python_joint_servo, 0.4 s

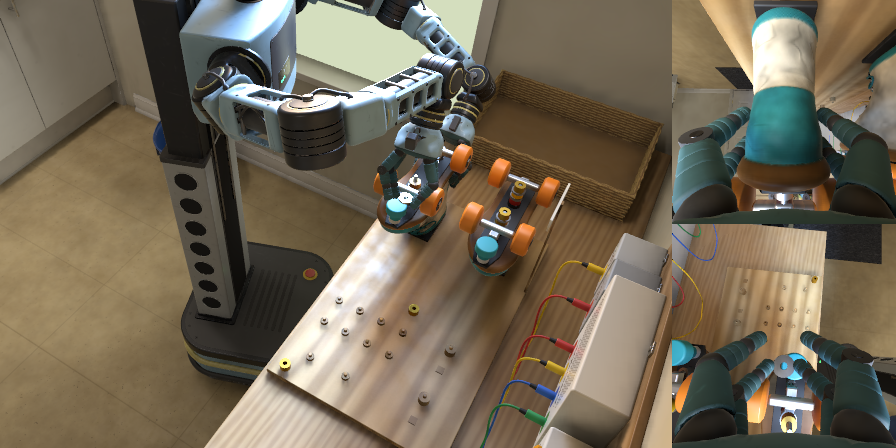R joints 121 43 -116 111 -79 109 73, 407 -269 290, -12 -51 -85, -97 22 0, 34, tips 19 -25 131, 19 25 131, -19 18 133, -19 -19 134. L joints 67 26 -82 76 -56 62 12, 466 -52 155, -28 -77 -57, 94 -34 0, 66, tips 19 41 131, 19 -41 131, -19 -42 131, -19 42 131. Torso joints 718. Base. Camera 418 -1084 1118, -11 65 -75, 98 19 2
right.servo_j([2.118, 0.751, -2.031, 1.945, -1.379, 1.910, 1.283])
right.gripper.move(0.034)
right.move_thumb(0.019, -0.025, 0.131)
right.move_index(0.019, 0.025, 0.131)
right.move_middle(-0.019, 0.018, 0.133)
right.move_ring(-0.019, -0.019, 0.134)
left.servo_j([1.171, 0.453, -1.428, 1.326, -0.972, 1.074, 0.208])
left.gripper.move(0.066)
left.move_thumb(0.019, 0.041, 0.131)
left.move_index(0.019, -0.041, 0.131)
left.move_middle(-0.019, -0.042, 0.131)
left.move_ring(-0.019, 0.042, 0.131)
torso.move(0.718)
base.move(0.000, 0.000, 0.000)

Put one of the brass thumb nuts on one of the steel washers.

right.servo_j([2.135, 0.421, -2.076, 1.724, -1.157, 1.826, 1.441])
right.move_index(0.019, 0.024, 0.131)
right.move_middle(-0.019, 0.014, 0.132)
right.move_ring(-0.019, -0.013, 0.132)
left.servo_j([1.172, 0.454, -1.429, 1.329, -0.973, 1.072, 0.211])
left.gripper.move(0.052)
left.move_thumb(0.019, 0.013, 0.125)
left.move_index(0.020, 0.002, 0.118)
left.move_middle(-0.018, 0.001, 0.118)
left.move_ring(-0.017, -0.001, 0.119)
